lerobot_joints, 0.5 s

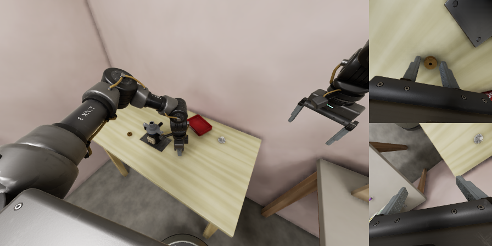R joints 131 26 -134 95 -63 34 -167, 558 -282 331, 0 0 -100, 64 77 0, 110. L joints 89 17 -124 85 -55 2 85, 544 183 21, 0 0 -100, 96 29 -1, 44. Torso joints 797. Base. Camera 128 25 676, 68 21 -71, 30 -95 0
{"right_j1.pos": 130.6, "right_j2.pos": 26.2, "right_j3.pos": -134.3, "right_j4.pos": 94.9, "right_j5.pos": -63.3, "right_j6.pos": 33.5, "right_j7.pos": -167.5, "right_grip.pos": 100, "left_j1.pos": 88.8, "left_j2.pos": 17.2, "left_j3.pos": -124.2, "left_j4.pos": 84.7, "left_j5.pos": -55.4, "left_j6.pos": 2.1, "left_j7.pos": 85.4, "left_grip.pos": 40, "t1.pos": 797.3, "forward.pos": 0.0, "left.pos": 0.0, "turn_left.pos": 0.0}

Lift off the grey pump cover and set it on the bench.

{"right_j1.pos": 130.6, "right_j2.pos": 26.1, "right_j3.pos": -134.3, "right_j4.pos": 94.8, "right_j5.pos": -63.3, "right_j6.pos": 33.7, "right_j7.pos": -167.5, "right_grip.pos": 100, "left_j1.pos": 98.9, "left_j2.pos": 19.9, "left_j3.pos": -126.8, "left_j4.pos": 91.8, "left_j5.pos": -56.0, "left_j6.pos": 7.6, "left_j7.pos": 63.1, "left_grip.pos": 40, "t1.pos": 796.5, "forward.pos": 0.1, "left.pos": 0.0, "turn_left.pos": 0.0}
